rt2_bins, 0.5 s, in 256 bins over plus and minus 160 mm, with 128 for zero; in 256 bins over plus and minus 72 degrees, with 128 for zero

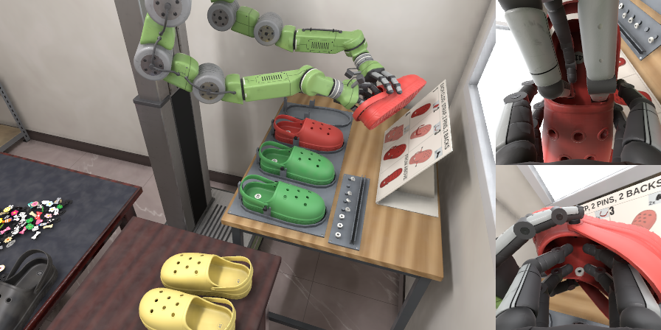R 643 56 259, 85 36 -38, 21 -90 -39, 13, tips 18 -15 147, 18 14 146, -18 16 147, -18 -17 147. L 660 72 265, 56 -72 -41, -29 29 -91, 110, tips 18 64 149, 18 -62 150, -18 -53 152, -18 54 152. Base. Camera 615 -1040 898, -28 70 -66, 94 35 -3

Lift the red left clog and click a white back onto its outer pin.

0 128 128 128 128 128 128 255 128 134 128 128 122 127 128 123 128 128 133 128 128 128 128 128 128 128 62 128 128 128 128 128 128 128 128 128 128 128 128 128 128 128
